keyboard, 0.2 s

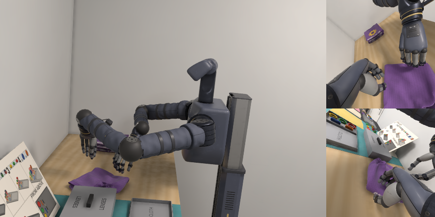R -117 675 1674, -7 99 -10, -56 -12 -82, 36, tips 15 21 124, 21 72 126, 4 73 125, -13 73 122, -28 75 110. L -270 603 1638, 9 99 -7, 5 -7 -100, 16, tips 15 -31 125, 21 -62 125, 4 -62 125, -12 -63 122, -27 -65 109. Base. Camera 1536, 2 21 98, 100 -9 0

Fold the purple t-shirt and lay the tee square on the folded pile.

R> a1 f5 s1
